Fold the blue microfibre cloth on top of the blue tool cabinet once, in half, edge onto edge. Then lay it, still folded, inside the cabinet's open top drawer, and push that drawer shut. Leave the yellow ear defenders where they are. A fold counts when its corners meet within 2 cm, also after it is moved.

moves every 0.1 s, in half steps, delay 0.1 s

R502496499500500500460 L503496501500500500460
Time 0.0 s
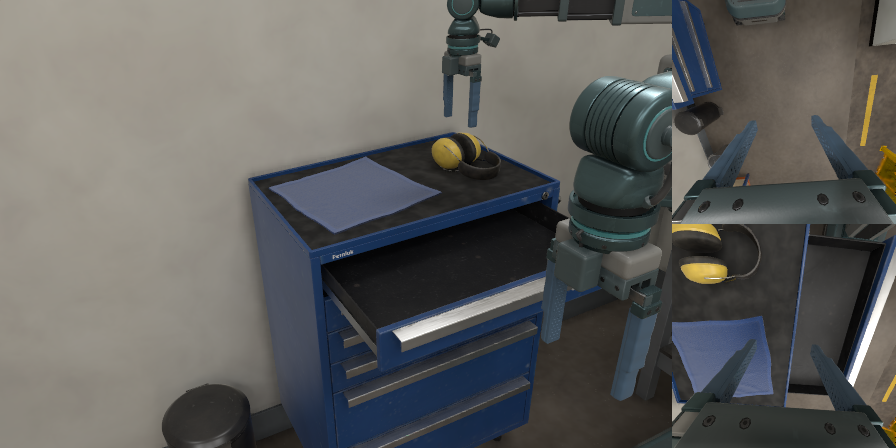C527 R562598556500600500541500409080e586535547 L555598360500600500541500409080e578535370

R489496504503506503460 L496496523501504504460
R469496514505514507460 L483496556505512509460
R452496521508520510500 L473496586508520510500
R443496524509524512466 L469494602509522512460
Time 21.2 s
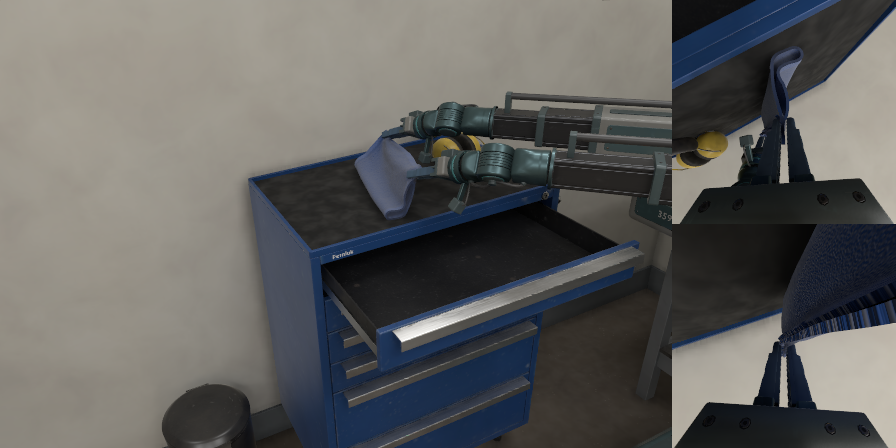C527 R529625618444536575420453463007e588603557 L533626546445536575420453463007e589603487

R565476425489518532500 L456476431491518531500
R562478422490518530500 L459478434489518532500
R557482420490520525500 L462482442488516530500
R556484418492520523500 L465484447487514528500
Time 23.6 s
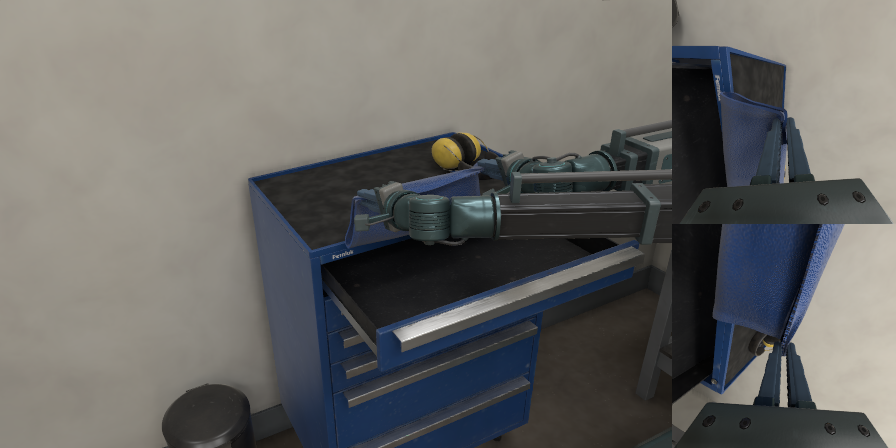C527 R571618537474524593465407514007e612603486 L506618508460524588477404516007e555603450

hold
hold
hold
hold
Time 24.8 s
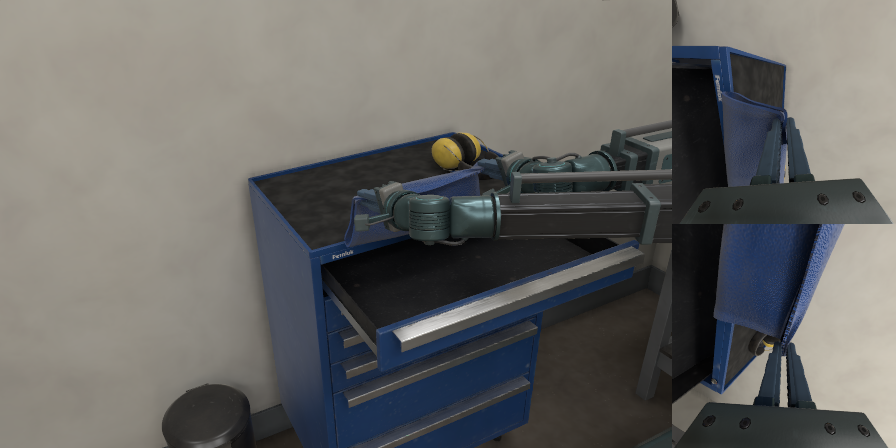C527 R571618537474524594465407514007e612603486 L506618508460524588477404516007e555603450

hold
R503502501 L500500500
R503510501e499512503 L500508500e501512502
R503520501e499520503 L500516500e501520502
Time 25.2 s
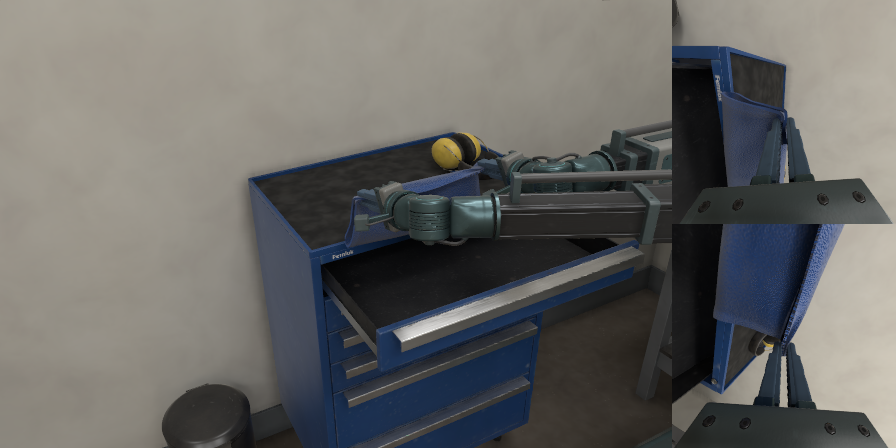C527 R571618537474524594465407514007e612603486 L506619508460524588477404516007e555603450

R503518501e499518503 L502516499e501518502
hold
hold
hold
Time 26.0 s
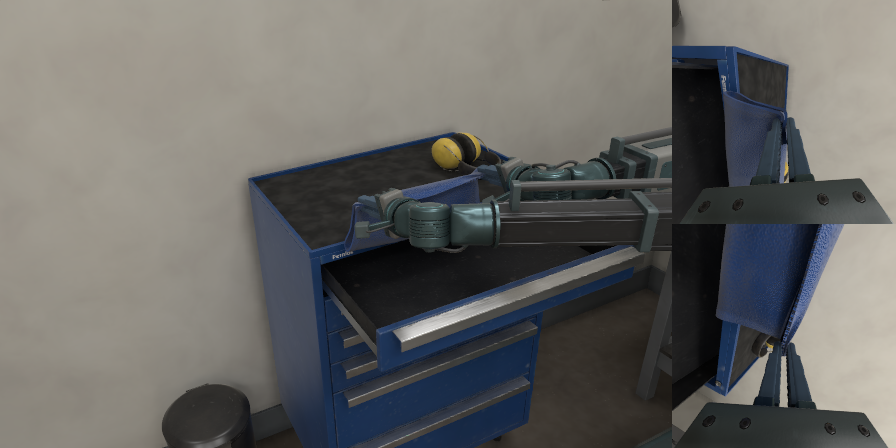C527 R571622537474524594465407514007e612606486 L506622508460525588477404516007e556606450

hold
hold
R503514501491500499500 L502512499492498501500
R503540501479500495500 L502536499480500499500
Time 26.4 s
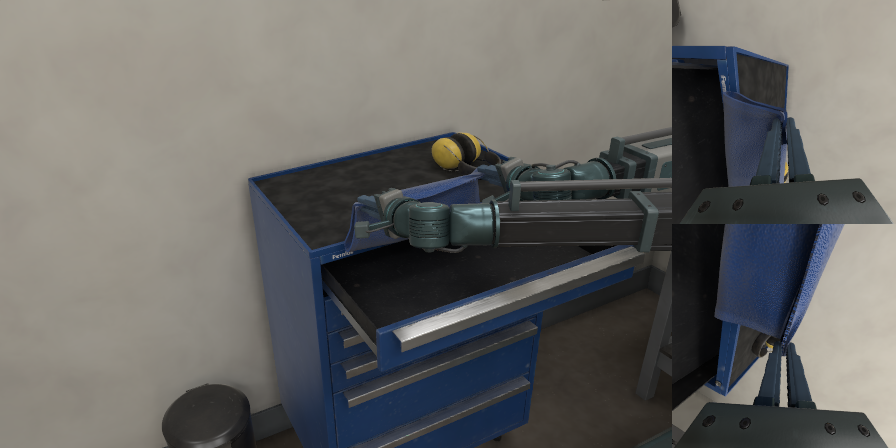C527 R571622537474524594465407514007e612606486 L506622508460524588477404516007e555606450

R503560503469502493500 L500556500471502496500
R503570501465502492500 L499568498465502492500
R502574499461504494500 L501572497462500491500
R503574497459504494500 L504570494463500488500
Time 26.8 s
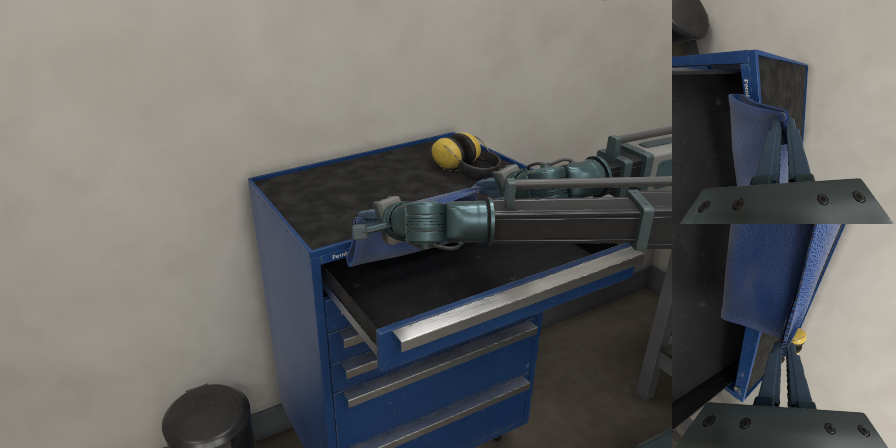C527 R571635537476545586462414534006e611606491 L506635507463545581474411538007e553606454

R507570491460504492500 L506568489464498484500
R511566483460506492500 L510564481464498484500
R516562470460506490500 L514560471464498484500
R521560455461502487500 L522556457464498484500
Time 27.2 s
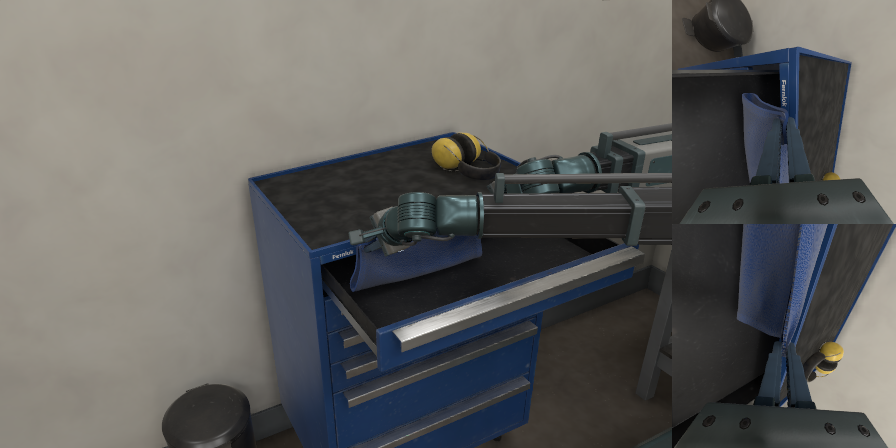C527 R572649535482568571460429558006e609606495 L507649504469568567466427559007e551606459

R527554447463500487500 L525552448464498484500
R528550444462502485500 L526548445464498484500
R525544449460502485500 L524544450464498484500
R522540457461502487500 L522538457464500484500
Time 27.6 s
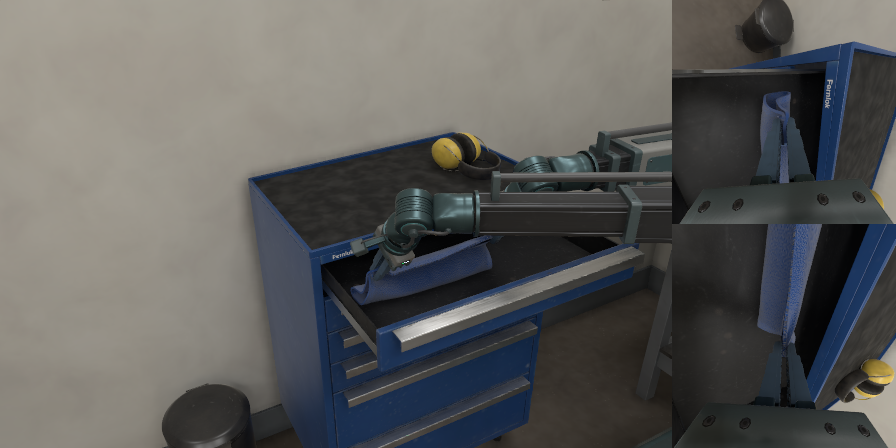C527 R577659525489584553456448573006e609606496 L511659495477584550459445573007e550606460

R519532465461500489500 L519532465464500484500
R514526469460500490500 L514526469464498484500
R510520477462500491500 L510520477466498485500
R507512484470500494540 L508512486472498487540
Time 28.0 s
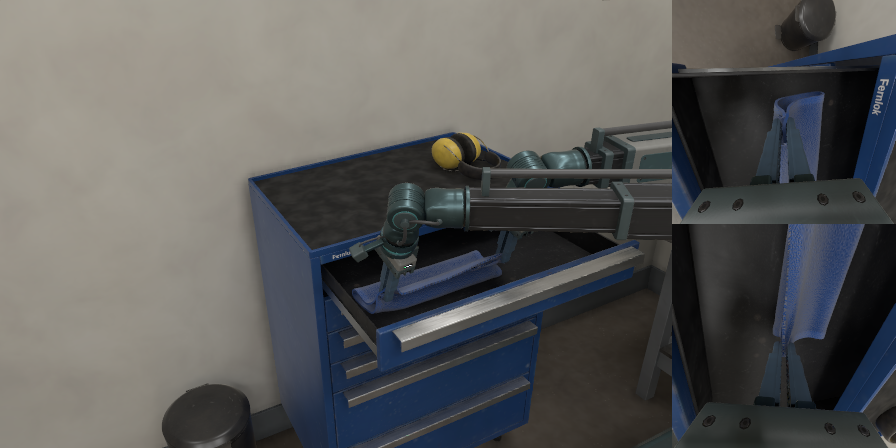C527 R581666517496596529453473584006e608606502 L515666487488596527455471584007e547606466

R505506492480498497540 L505506492480498493540
R502500495489498500540 L503500497490498497540
R501498497496498500540 L502496499498498501540
R499496498500500500536 L503496501498500501540
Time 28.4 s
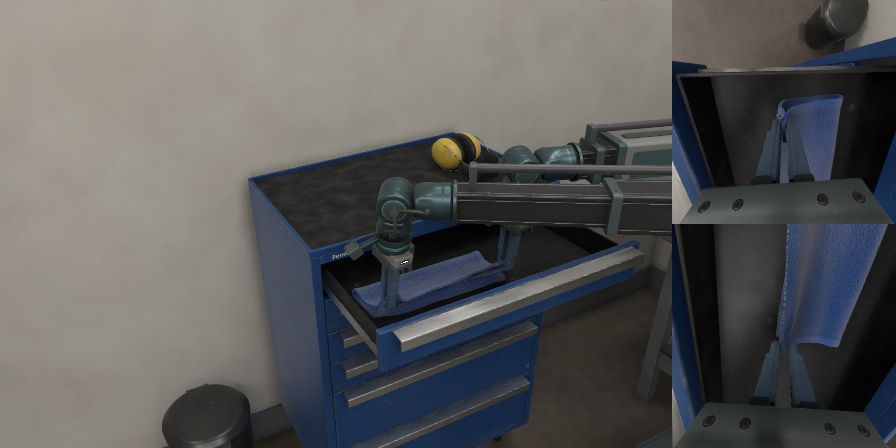C527 R582668515499599514453487587019e608606508 L516669485494599513453486587007e544606471

R500496500 L502496499498500501537
L503496501
R502494499506498500500 L504494499508500503500
R502490495518496502500 L505488496518500508500
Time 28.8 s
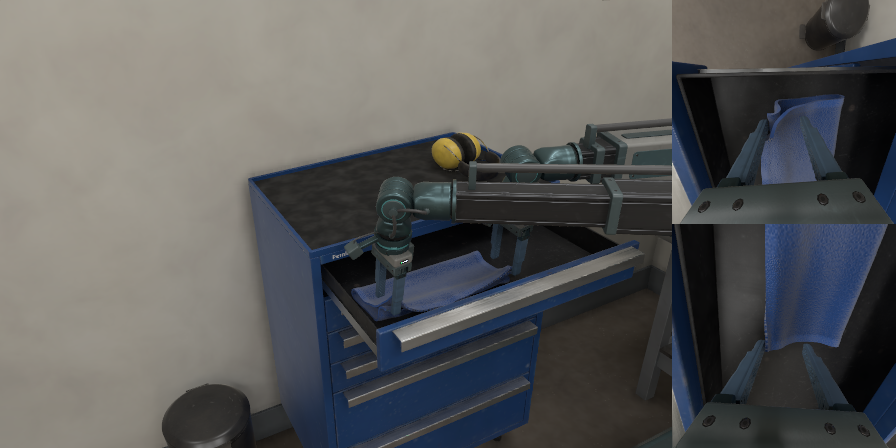C527 R581668515499599514453487587055e608606508 L515669485494599512453486587052e544606472

R503484492529494502500 L505482492527500513500
R506476493533492502500 L506476493531500514500
R505472496535488501500 L505470496532500516500
R504468499534486500500 L503468497529500514500
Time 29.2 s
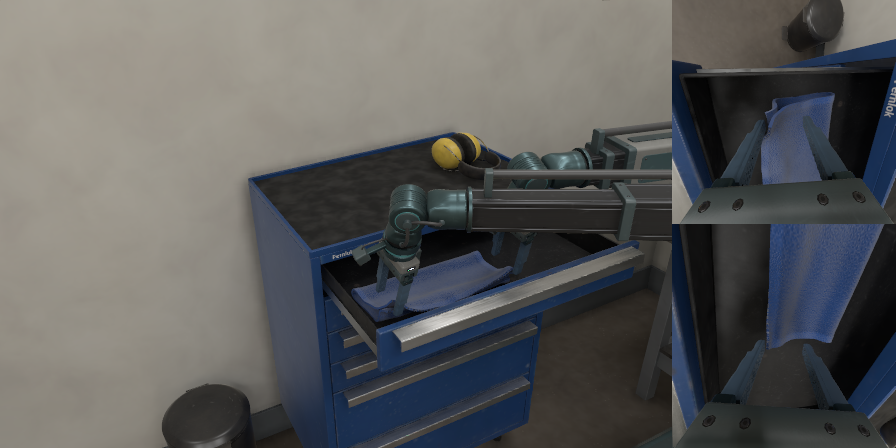C527 R582665514497594535448469580055e609606496 L516665484485594532455465582055e551606459

R504466499534484500500 L503464497529500514500
R503462497532484498485 L503460497531500514485
R505458496532484498500 L505456496531500514500
R504454494532484500500 L506452493529500514500
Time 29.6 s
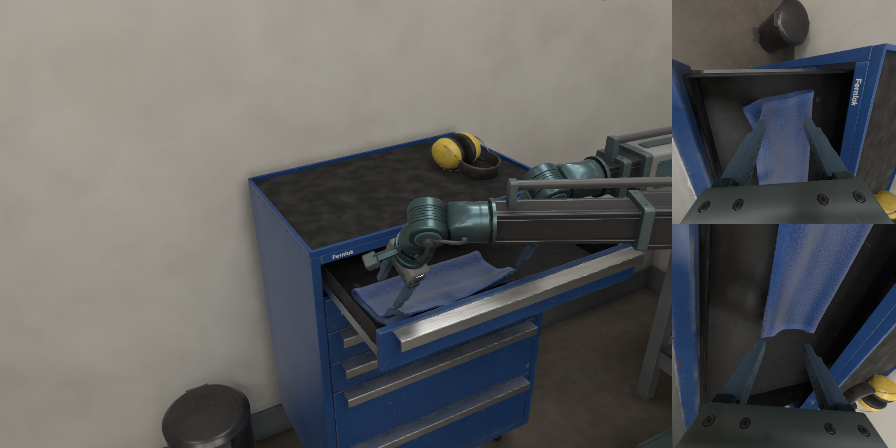C527 R582658514492582556440451563055e612606485 L516658484476582552460443572055e557606447

R506456493530486499500 L505454492527500513500
R505462492525488499500 L505460492523500510500
R504474494517494500500 L504472494516500507500
R504486499
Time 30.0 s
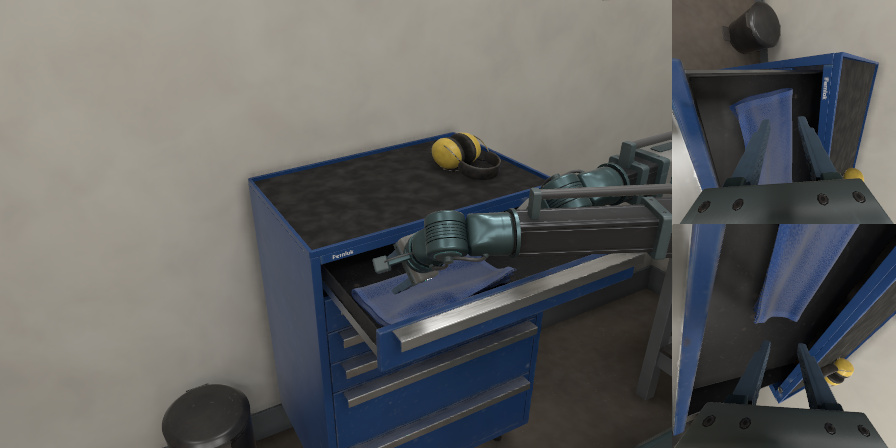C527 R583651512487571569434441547040e614606479 L517651482470570564465429561040e561606441

hold
hold
R502498499
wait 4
L503496501
R503498501
hold
R503498501500498500500
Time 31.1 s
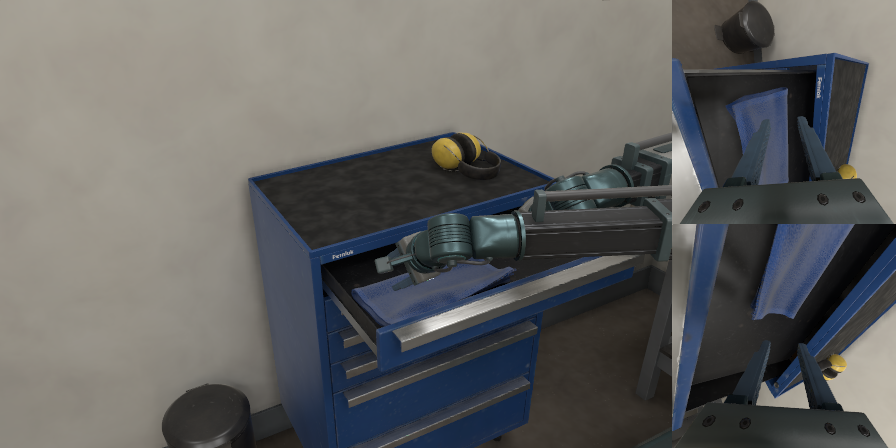C527 R583649512486569571434440545040e615606478 L517649482469568566466427559040e562606439

hold
R502498499500500500460 L503496501500500500480
R502496493502500499500 L510490481506498498500
R504492483503496497500 L522478451514496497500
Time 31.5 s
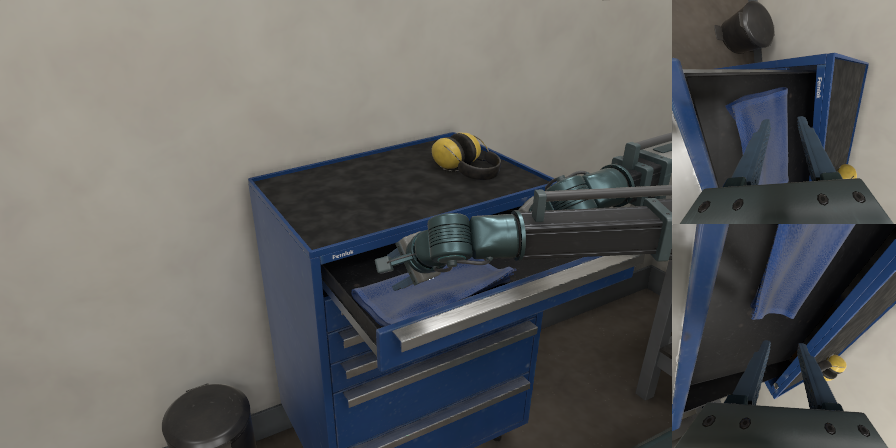C527 R583650512486569571434440545040e615606478 L517649482469568567465427559040e562606438

R504492462505490496500 L532474421518492495500
R504494443503486497500 L537480408514490492500
R503498424501480497500 L540488403511490489500
R501498409500476500500 L540492399508490488500
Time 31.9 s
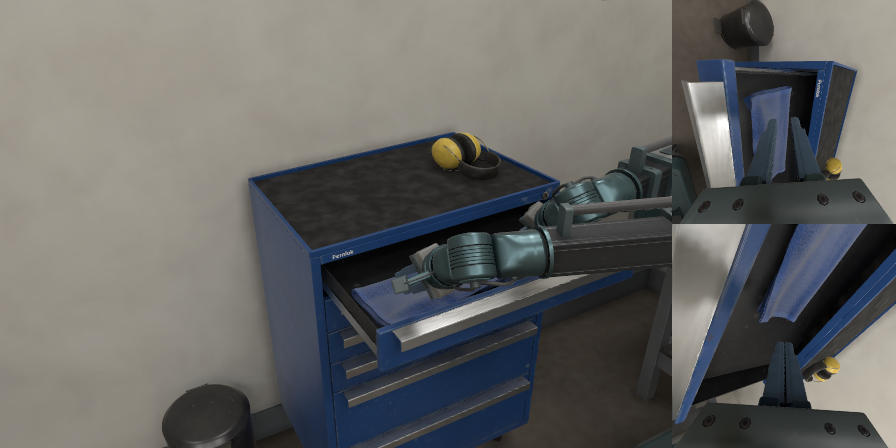C527 R583649505483567572429441539000e616606472 L523646468468562571460423549020e568606424

R502498407500474500500 L540494399506488489500
R506498412501476497500 L542496398506488487525
R512500425502480493500 L541496401506490487500
R514502437502484489500 L540498399506490487500
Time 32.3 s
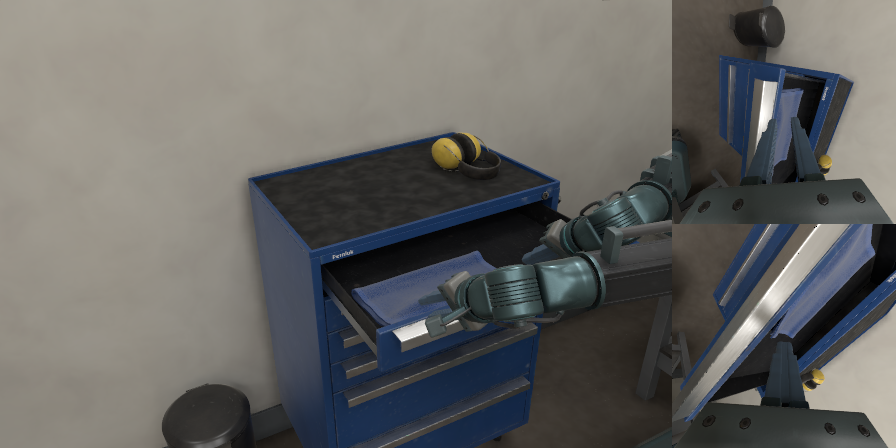C527 R584649483470567568422442523000e623606456 L532645443467561572448425540020e578606401

R513504446501488487500 L540498399506488487500
R515506449501488485500 L539498401506488487500
R518516452493488483500 L537498408506490487500
R520528452486488482500 L534498416504492488500
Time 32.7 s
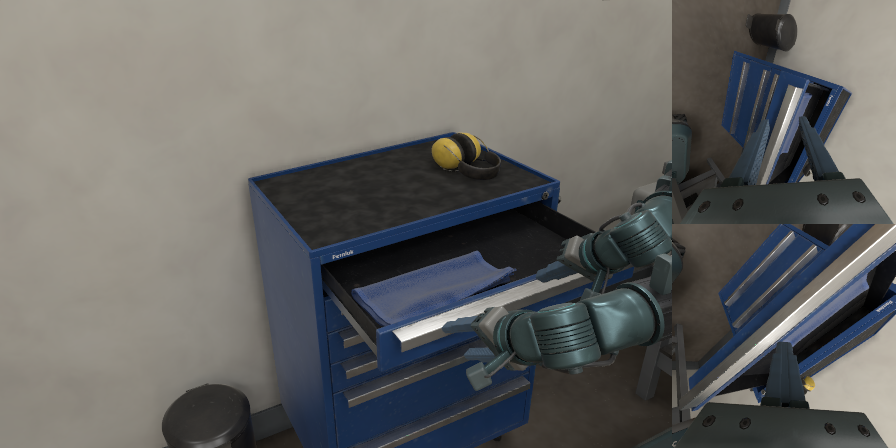C527 R587650471471570565414450515000e624606447 L540645421467561572438429532045e585606382

R516536464478492483500 L526498439503494492500
R509542484472496483500 L515498466502496495500
R501540504470498484500 L506496489
R495530519474498489500
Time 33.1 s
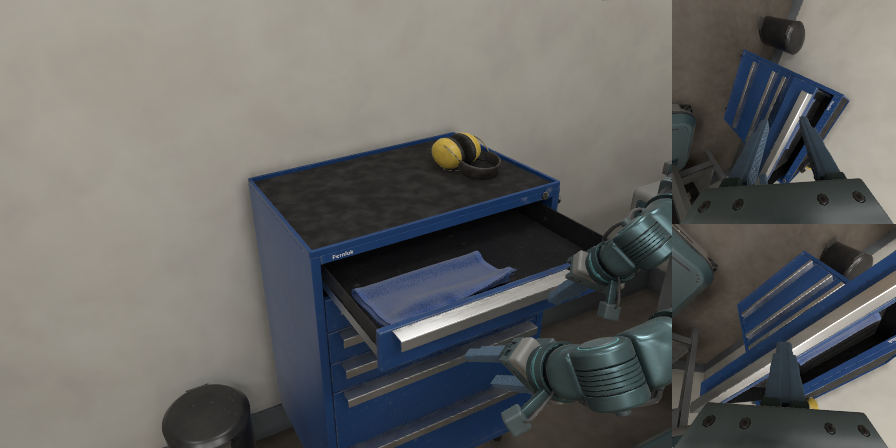C527 R589657465476581553409462516000e623606449 L545645410468561572433432528045e588606375

R493518520483500494500
R497506510492500497500 L503498501
hold
hold
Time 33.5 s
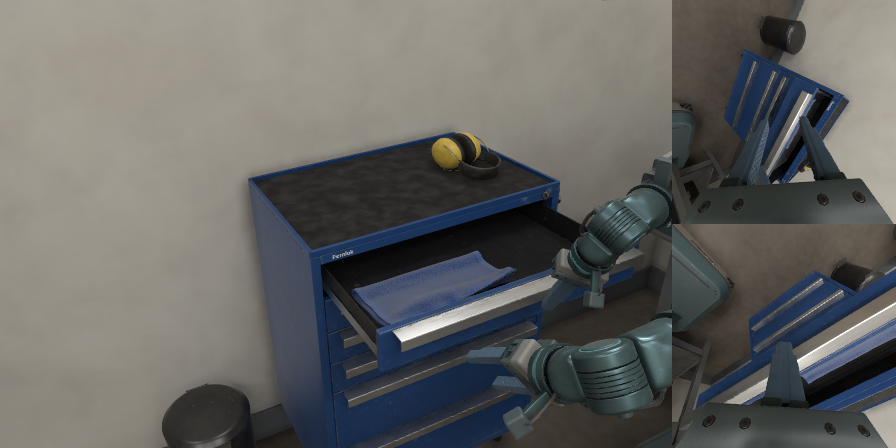C527 R588662467481589542407471520000e620606457 L545645410468561572432432527045e588606374

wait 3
R501498504 L501496502
hold
R501498502
L501498502
